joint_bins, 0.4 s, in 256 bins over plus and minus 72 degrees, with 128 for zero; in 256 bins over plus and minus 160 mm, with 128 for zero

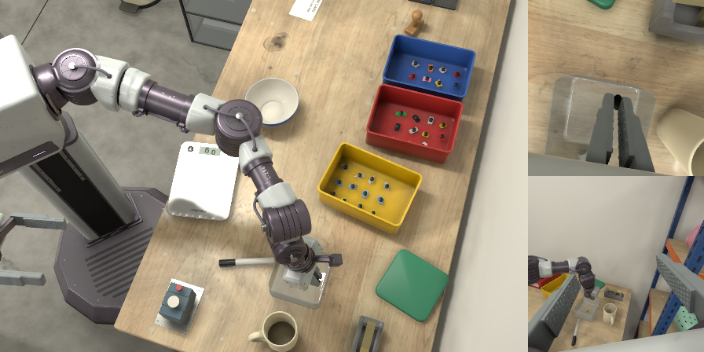R joints 90 28 -37 128 -65 -22 -77, 482 65 1457, 51 86 -8, 82 -45 36, 104. L joints 77 50 -79 59 -74 -21 -43, 614 494 957, 23 20 -95, 67 -74 1, 8. Torso joints 817. Camera 947 311 2401, -40 12 -91, 44 89 -8

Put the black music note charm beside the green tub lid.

128 128 128 128 128 128 128 255 128 140 126 121 149 133 98 0 128
